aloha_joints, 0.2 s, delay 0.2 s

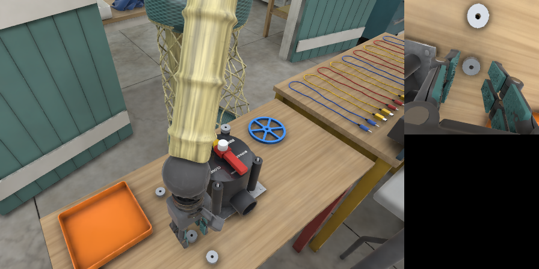R joints 120 35 -33 87 27 -30 -53, 562 -789 48, 1 -1 -100, -27 -96 1, 45. Torso joints 712. Camera 749 -975 645, -45 55 -71, 77 63 0
[2.090, 0.617, -0.569, 1.513, 0.469, -0.519, -0.925, 0.40, 0.712]

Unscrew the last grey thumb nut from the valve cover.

[2.235, 0.493, -0.701, 1.638, 0.539, -0.590, -0.810, 0.40, 0.711]
